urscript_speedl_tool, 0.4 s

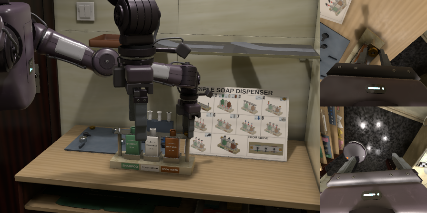R -43 275 833, 0 100 0, 15 0 -99, 110. L 109 568 1619, 0 100 0, 36 0 -93, 36. Base. Camera 721, 0 28 96, 100 -1 0

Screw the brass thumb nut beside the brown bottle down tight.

speedl(in_tool([0.000, 0.000, 0.000, 0.00, 0.00, 0.00]), a=5) # right
rq_move(0) # right
speedl(in_tool([0.000, -0.001, 0.000, 0.00, 0.00, 0.03]), a=5) # left
rq_move(206) # left
set_base([0.000, 0.000, 0.000])
